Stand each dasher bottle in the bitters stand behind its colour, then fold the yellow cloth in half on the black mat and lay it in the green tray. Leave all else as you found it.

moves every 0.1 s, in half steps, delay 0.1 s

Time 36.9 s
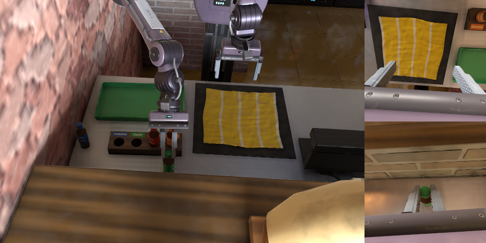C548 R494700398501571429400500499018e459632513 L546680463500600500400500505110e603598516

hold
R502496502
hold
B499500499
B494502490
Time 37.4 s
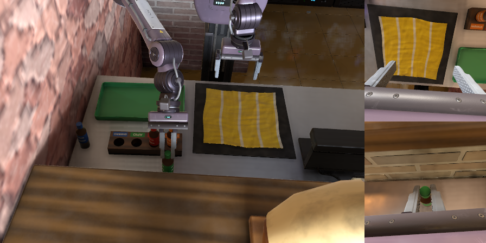C548 R494699397500570429400500500018e460632512 L546680464500600500400500505110e603598516

B486505473
B477509455
B471512444
B468513441
B471511446
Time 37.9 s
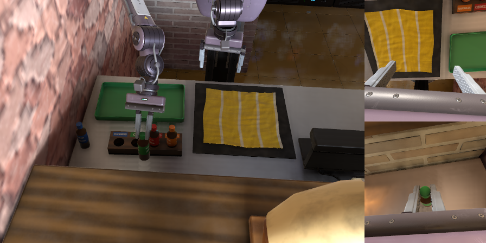C548 R470699418490570430401500515018e454632533 L532680477500600500402500520110e598597519

B477509456
B486506472
hold
hold
hold
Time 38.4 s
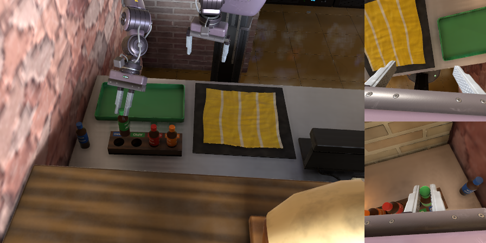C548 R456699437482570431403500526018e453633557 L524680488500600500405500531110e591598523

hold
hold
hold
hold
hold
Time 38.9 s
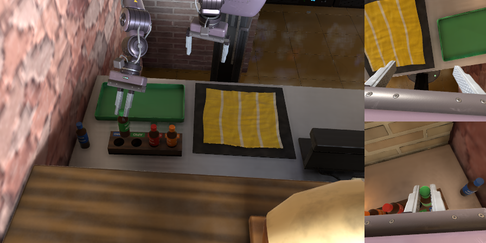C548 R456699437482570431403500526018e452632557 L523680488500600500405500531110e592598523

hold
hold
R509498502
R517498503500498500500
R530502498500494500500
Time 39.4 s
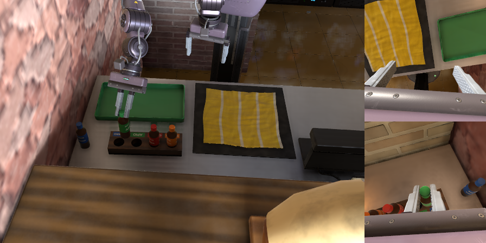C548 R457700436482571431403500525018e453633556 L523680488500600500405500531110e592598523

R540508494500492500500
R539514492500494500500
R531516493500496500500
R520514498
R511508502
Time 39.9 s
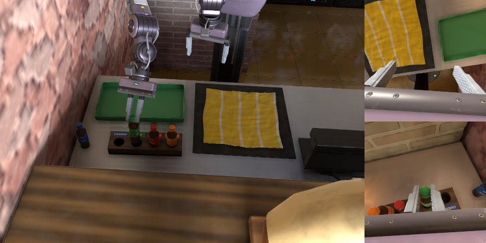C548 R465703434486571431402500520018e455634554 L524680487500600500405500531110e592598523

hold
hold
R503498504
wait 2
R501502504
R499508504
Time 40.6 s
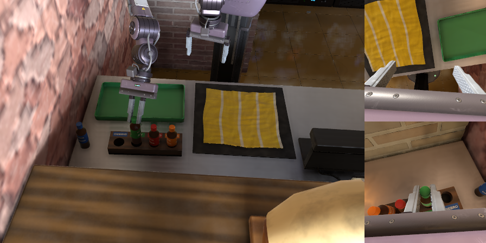C548 R466704434486571431402500520018e456635553 L523680487500600500405500531110e592598523

R499512504
R501514504
R503516504
R502516502
R504514501
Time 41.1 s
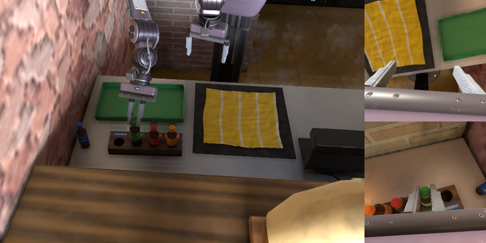C548 R465709435486571431402500520018e455637553 L523680487500600500405500531110e592598523

R503512504
R501506504
hold
hold
hold
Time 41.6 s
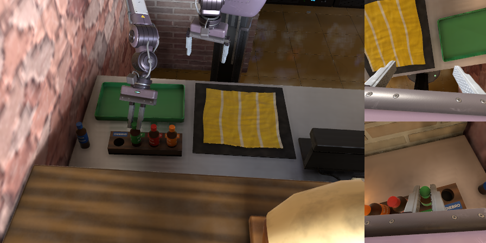C548 R465712435486571431402500520018e455639553 L523680487500600500405500531110e592598523

R502506502
R502514502500498502528
R505510503
R503502504500500500500
R503500504
hold
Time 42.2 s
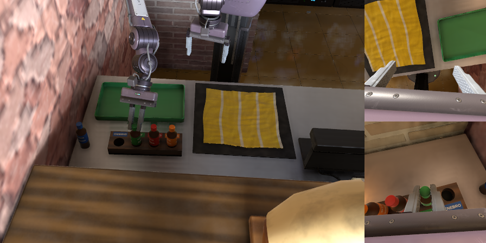C548 R465714434486571431402500520022e456640552 L523680487500600500405500531110e592598523

hold
R503496504
R503490504
R502478502
R502464502
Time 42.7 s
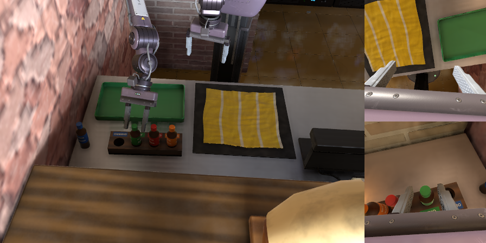C548 R465713435486571431402500520046e456639552 L523680487500600500405500531110e592598523

R498454502498502500500
R485458505496508501500
R471472508496516501500
R450490513494526501500
R430506515493534504500e502508498
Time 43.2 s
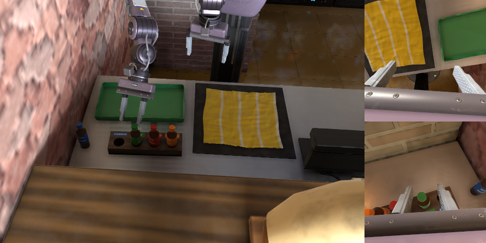C548 R462704435481569430403500526046e454636554 L524680488500600500405500531110e592598523

R414516520491540506500e505512493
R408514521489544506500
R411514523489544506500
R421512521491540506500
R437510519495534507500
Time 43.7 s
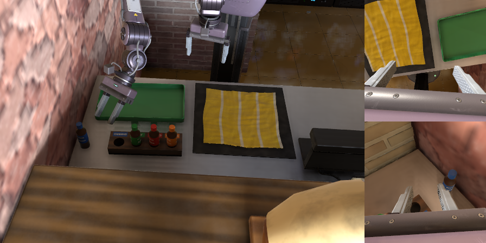C548 R436708440450561438422501563046e454640553 L523680487500600500405500531110e592598523

R452508516495526507500
R470504510497518505500
R481500508498510502500
hold
R501498504500502500500
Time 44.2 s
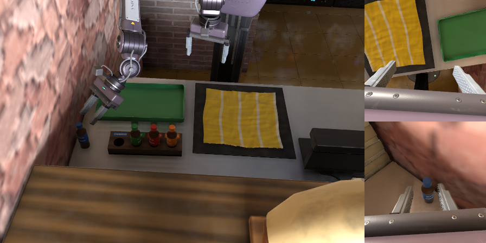C548 R425710443438557447435500576046e456644551 L523680487500600500405500531110e592598523

hold
hold
hold
hold
R498500500
R493504495
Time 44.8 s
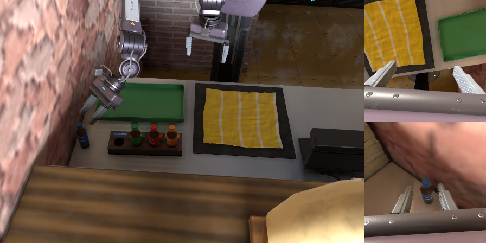C548 R425710443437558448436500577046e457644551 L523680487500600500405500531110e592598523

R486510491
R481514488
R483514487
R485514489
R488508492
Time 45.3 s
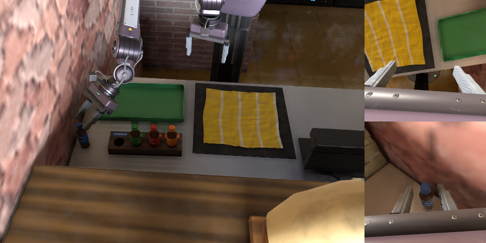C548 R420714439437558448436500577046e461649548 L523680487500600500405500531110e592598523

R495504497
R498500500
hold
hold
R505496503500500500460
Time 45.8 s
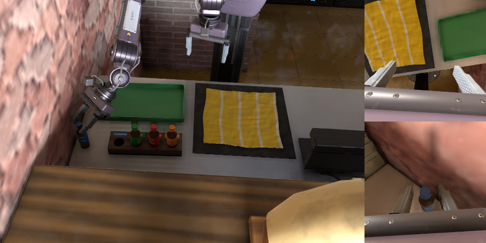C548 R418716438437558448436500577046e462650547 L523680487500600500405500531110e592598523

R503496504500500500460
R503496505500500500460
hold
hold
R503498504498500500465
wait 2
